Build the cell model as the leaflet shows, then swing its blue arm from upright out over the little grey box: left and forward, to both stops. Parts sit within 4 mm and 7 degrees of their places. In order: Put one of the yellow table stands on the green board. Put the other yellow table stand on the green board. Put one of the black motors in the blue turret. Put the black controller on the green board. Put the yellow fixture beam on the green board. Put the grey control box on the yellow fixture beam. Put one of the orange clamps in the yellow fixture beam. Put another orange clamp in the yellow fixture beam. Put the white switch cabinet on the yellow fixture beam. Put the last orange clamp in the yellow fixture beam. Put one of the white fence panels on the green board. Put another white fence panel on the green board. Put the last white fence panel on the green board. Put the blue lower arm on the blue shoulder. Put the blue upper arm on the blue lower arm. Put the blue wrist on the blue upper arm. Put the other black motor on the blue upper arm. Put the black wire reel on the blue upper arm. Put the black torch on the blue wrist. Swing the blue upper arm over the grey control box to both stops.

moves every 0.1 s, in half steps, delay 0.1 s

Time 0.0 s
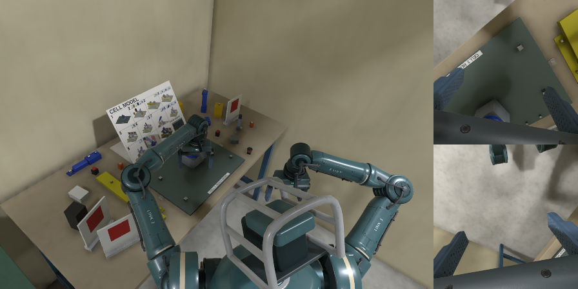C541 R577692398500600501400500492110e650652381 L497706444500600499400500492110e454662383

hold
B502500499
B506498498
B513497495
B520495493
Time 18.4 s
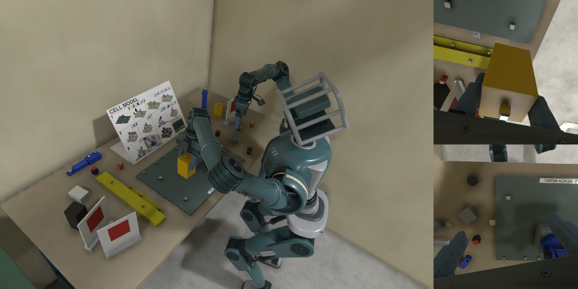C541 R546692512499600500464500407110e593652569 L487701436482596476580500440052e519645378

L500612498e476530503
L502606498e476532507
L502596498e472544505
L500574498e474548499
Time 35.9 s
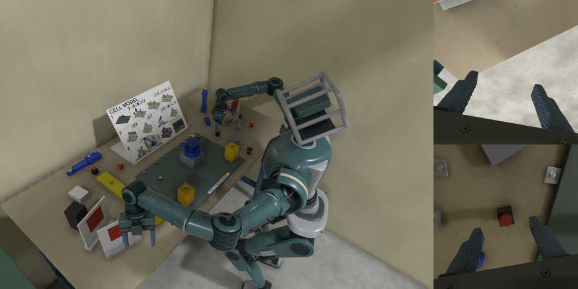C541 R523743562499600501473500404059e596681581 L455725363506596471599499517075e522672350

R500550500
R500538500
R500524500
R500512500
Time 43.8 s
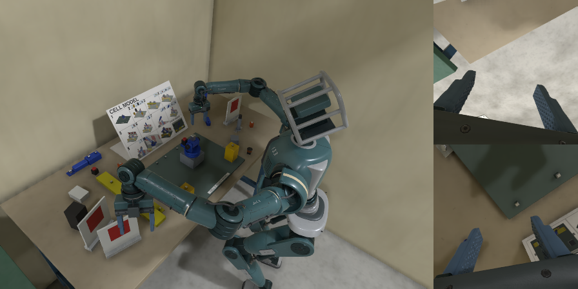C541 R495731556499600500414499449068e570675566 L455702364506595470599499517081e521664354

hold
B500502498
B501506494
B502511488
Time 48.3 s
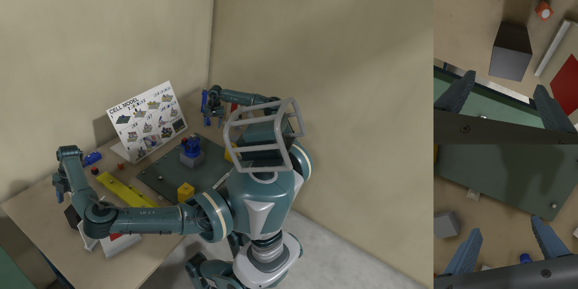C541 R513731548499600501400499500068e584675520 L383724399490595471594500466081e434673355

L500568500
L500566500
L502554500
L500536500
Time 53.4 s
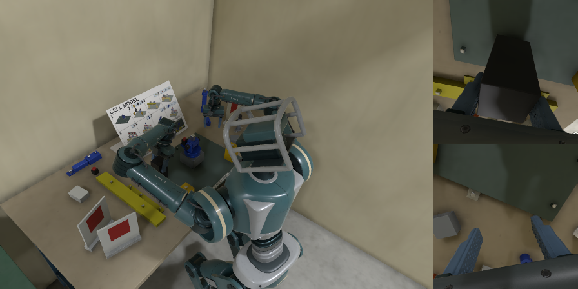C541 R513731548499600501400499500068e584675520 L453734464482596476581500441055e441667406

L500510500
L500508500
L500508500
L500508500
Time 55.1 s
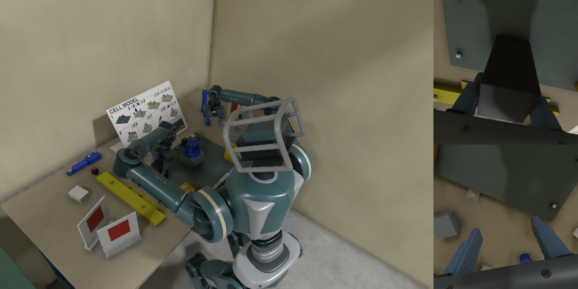C541 R513731548499600501400499500068e584675520 L453739464483596476581500441056e441669407

hold
hold
hold
hold
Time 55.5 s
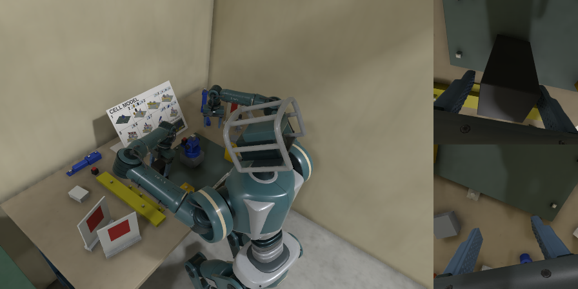C541 R513731548499600501400499500068e584675520 L453739464483596476581500441082e441669407

hold
L500490500
L500470500
L500448500500498500500
L498432498500494500500
L488436488502484498500
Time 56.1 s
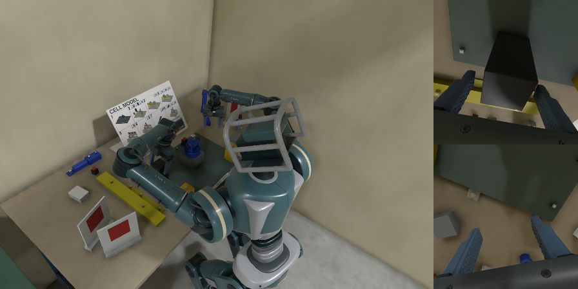C541 R513731548499600501400499500068e584675520 L453733464483596476581500441082e441666406

L469454469506468496500
L453474457508452496500
L449490453508444496500
L453500455510442496500
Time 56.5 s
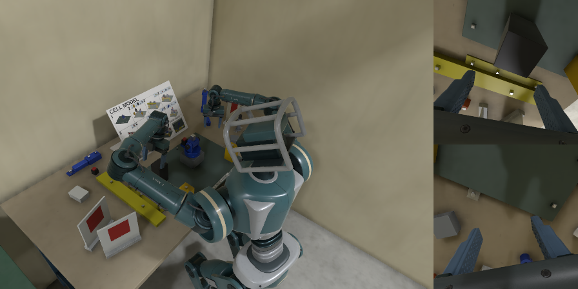C541 R513731548499600501400499500068e584675520 L448723459490597477592500460082e439663398

L455504457510440498500e481508436
L457506461510440498500e487504438
L459510463510440500500
L459516465512440502500
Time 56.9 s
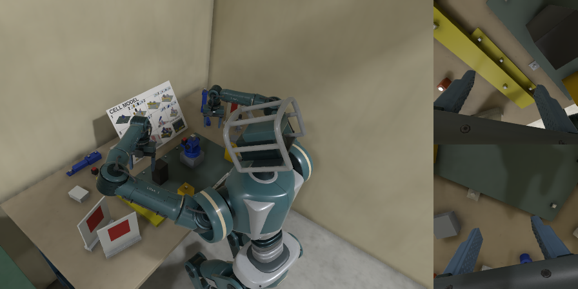C541 R513731548499600501400499500068e584675520 L438723450501598482600500503082e435665384

L459522465512442504500
L461532467510442504500
L465542471510440504500
L469554475508442506500
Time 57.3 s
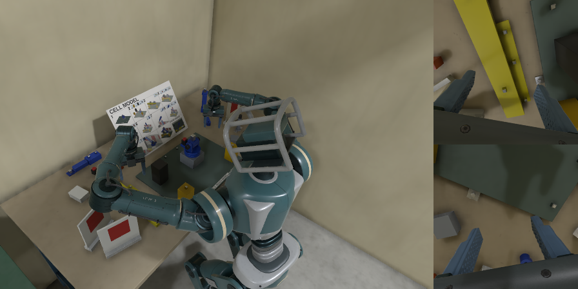C541 R513731548499600501400499500068e584675520 L430728442504600491589500545082e433669372

L476562481508446506500
L484562490506456506500
L492552496504468504500e498512490
L496536498502480504500e500502494
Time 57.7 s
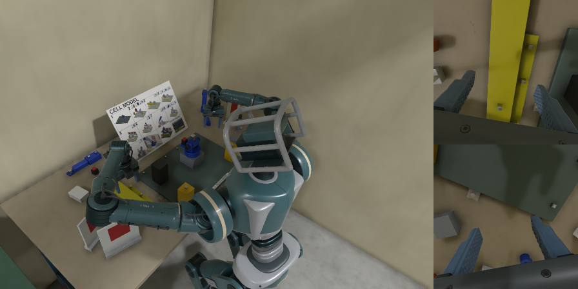C541 R513731548499600501400499500068e584675520 L424740438502600498566500575082e432675365

L500516500502492502500
hold
hold
L498518500
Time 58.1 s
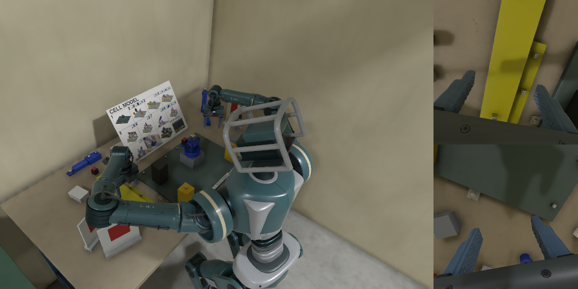C541 R513731548499600501400499500068e584675520 L424745438500600499559500581082e432675365

L498538500
L498548500
L500544500
L500534500
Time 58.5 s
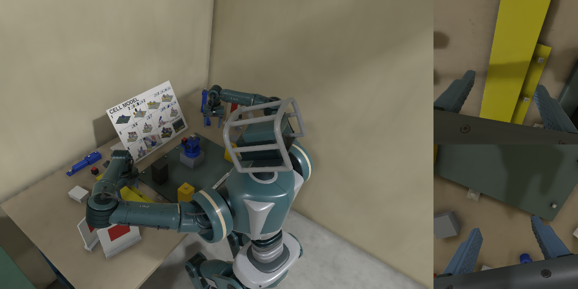C541 R513731548499600501400499500068e584675520 L424751438501600499559500581082e431677366

L500524500
L500512500
hold
hold
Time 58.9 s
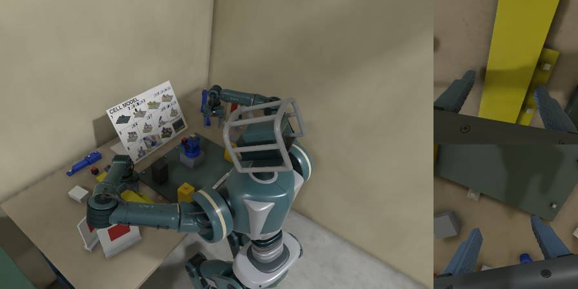C541 R513731548499600501400499500068e584675520 L424756438500600499559501581082e431679367

L500500500
L500500500500500500469
hold
hold
hold
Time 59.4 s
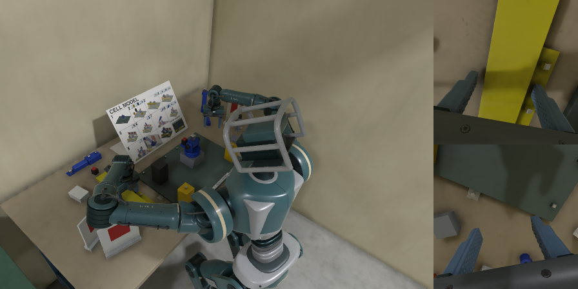C541 R513731548499600501400499500068e584675520 L424757438500600499559500581071e431679366

hold
hold
L500496500
L500478500500502500500
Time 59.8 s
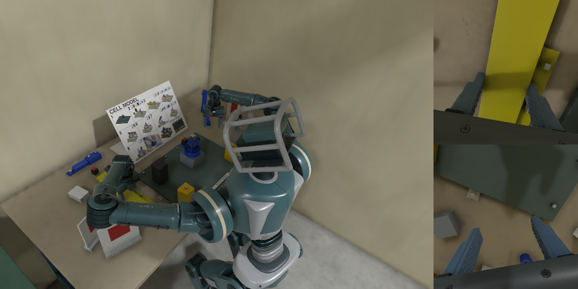C541 R513731548499600501400499500068e584675520 L424757438500600499559500581056e431679366

L500454500500506500500
L506424500500512500500
L514404502500518500500
L526394503500524500500e510460492
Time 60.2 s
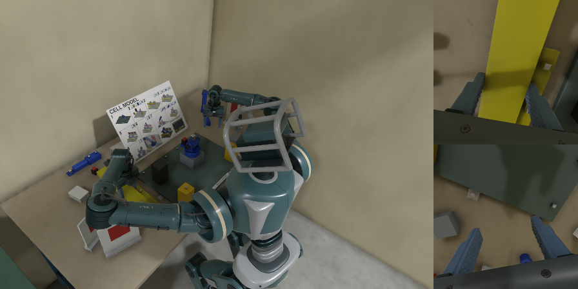C541 R513731548499600501400499500068e584675520 L424745438501600499564500577056e432677365

L538396501500530500500
L554404501500532500500
L568412504500534500500
L580424504500538500500
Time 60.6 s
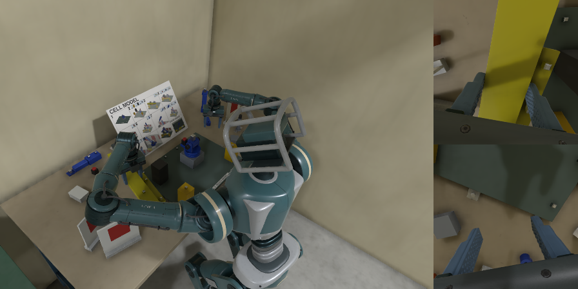C541 R513731548499600501400499500068e584675520 L434725438501600499579500561056e434670363

L590436504500540500500
L598448506500540500500
L602456508500540500500e511462530
L602462514498542500500e515456540
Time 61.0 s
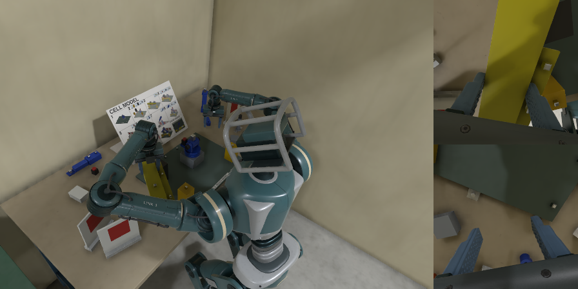C541 R513731548499600501400499500068e584675520 L453712440500600500593500536056e435663366

L604466522500544498500
L603470530500544498500
L601474538500544498500
L599480546500544500500
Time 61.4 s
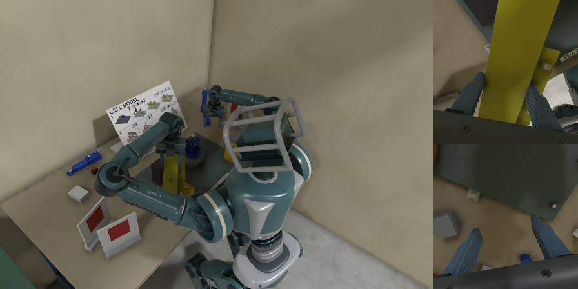C541 R513731548499600501400499500068e584675520 L474705445500600499600500505056e439655376

L595486554500542498500e538468589
L591492562500540498500
L586496568500538498500
L584506572502536500500
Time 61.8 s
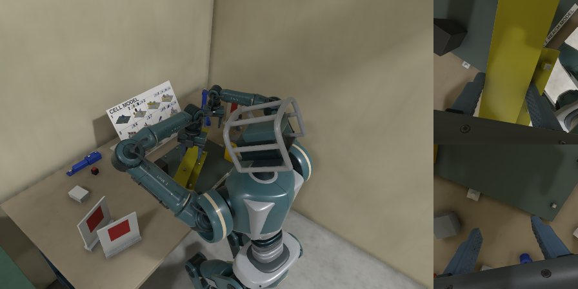C541 R513731548499600501400499500068e584675520 L494702457500600499597499474056e446648395

L580518572502534500500
L574538568502532500500
L565558560500528498500e544522575
L545576541500524498500
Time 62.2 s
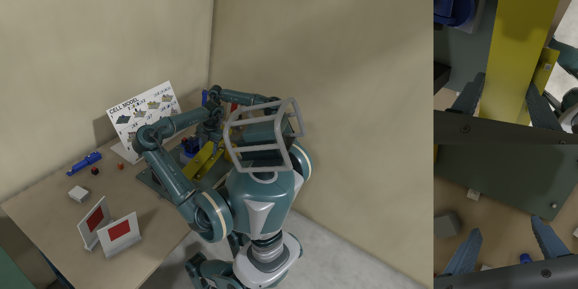C541 R513731548499600501400499500068e584675520 L509706469500600499588500453056e457649415

L523580525502518500500
L508568510502512500500
L502546504
L500524500
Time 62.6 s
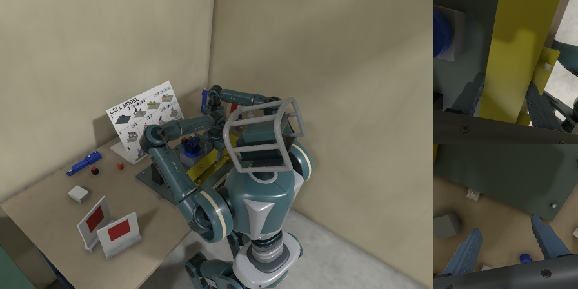C541 R513731548499600501400499500068e584675520 L516723475500600500581500441056e461656425

hold
hold
hold
L500500502
L498504502
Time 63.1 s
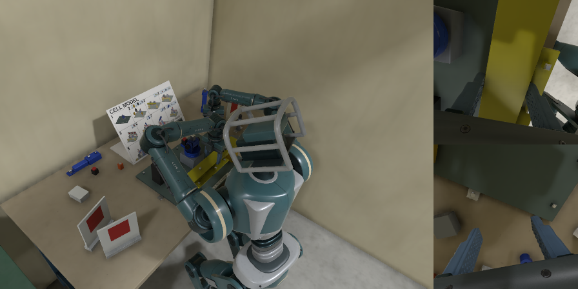C541 R513731548499600501400499500068e584675520 L516725475500600500581500441056e461657425

L498508502
L500510502
L500510502498500500500
L500510502
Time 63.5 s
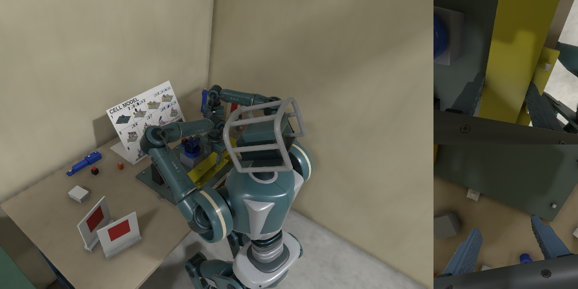C541 R513731548499600501400499500068e584675520 L516727476500600499581500441056e461658426

L500510500
L500510498
L500510498
L500510500
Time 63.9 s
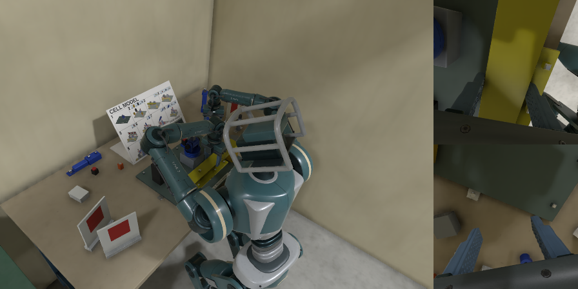C541 R513731548499600501400499500068e584675520 L515730476500600499581499441056e461659427

L500510502
L500510500
L500508500
hold
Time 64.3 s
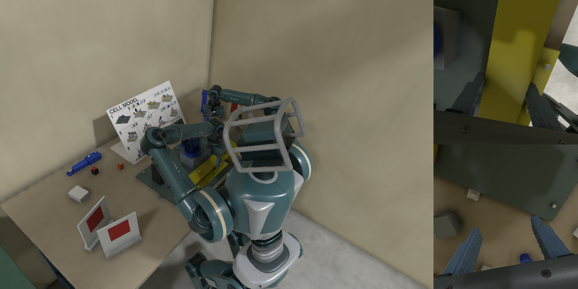C541 R513731548499600501400499500068e584675520 L515732476500600499581499441056e460661427

hold
L500498500
hold
hold
L500498500500500500500
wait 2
R518506500500500500506 L500500500500500500520
R538512503
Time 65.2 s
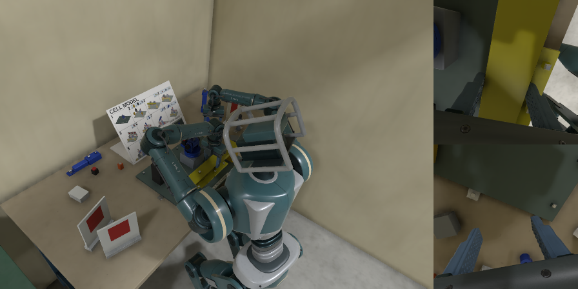C541 R514731548499600501400499499068e584675520 L515732476500600499581499441056e460661427

R562520505
R578528506 L500496500
R590532504 L500478498
R592532504 L496456500500498500500
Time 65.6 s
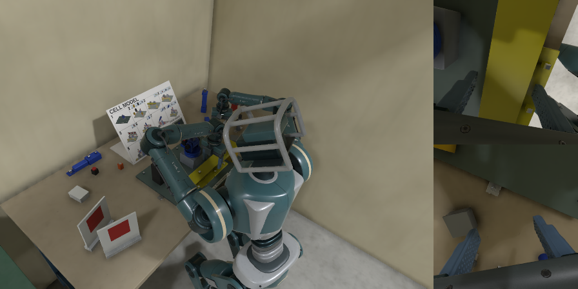C541 R527736550499600501400499500074e596676521 L515731476500600499581499441076e460661427

R584528504 L476448499500484500500
R574526504500498500500 L452452499500468500500
R556520503 L428466498500454500500
R538514503 L414482498500444500500
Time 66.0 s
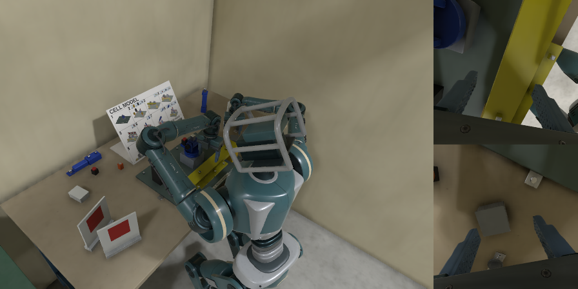C541 R544742551499600501400499499074e612680520 L509721476501600499589499454076e458657423

R520508502498500500500 L410494498500438500500
L416498500500436500500
L422500500498436500500
L424500498498436500500e483494468
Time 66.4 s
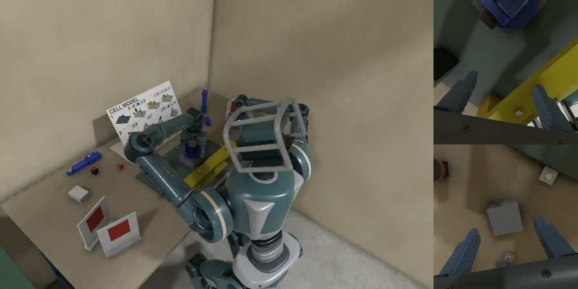C541 R548743551499600500400499499074e617681519 L491720476501600500600499498076e451656413

L424500498500438500500e485492468
L424500498500438502500
L424502498500438502500
L420500500500436502500
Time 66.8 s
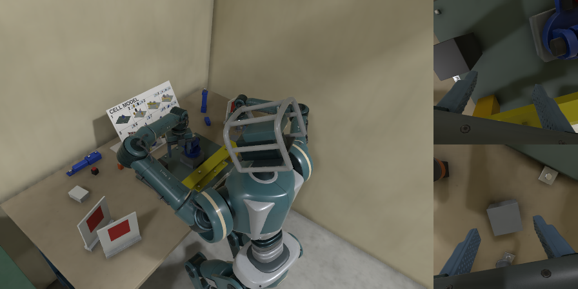C541 R548743551499600500400499499074e617681519 L474720475501600499590499543076e447655406

L412500500500438500500
L408500498500440500500
L414502498500452500500
L430500498500466502500
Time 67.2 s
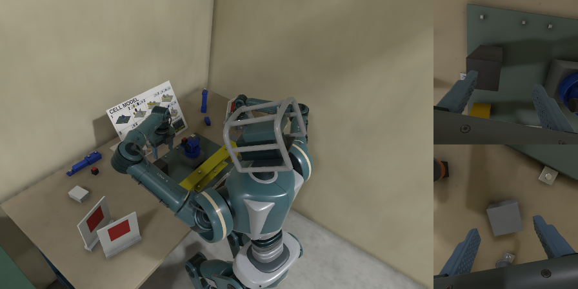C541 R548743551499600500400499499074e617681519 L456720475501600499563500578076e444656401

L460500499500482502500
hold
hold
hold
hold
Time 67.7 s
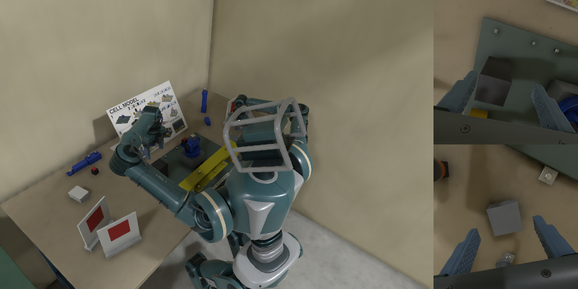C541 R548743551499600500400499499074e617681519 L449720474501600500554500584076e443657400

R500518500
R500536500
R500548500e496508502
R500544500
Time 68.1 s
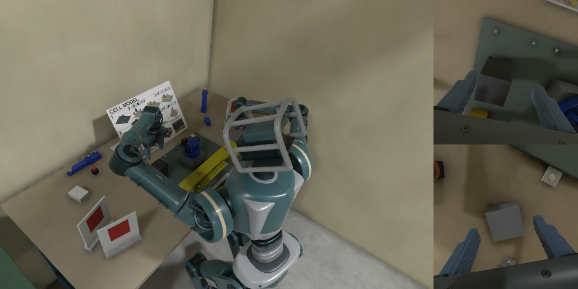C541 R548748551499600500400499499074e617682519 L449720474500600500554500584076e443657400

R500534500
R500526500
hold
R500504500
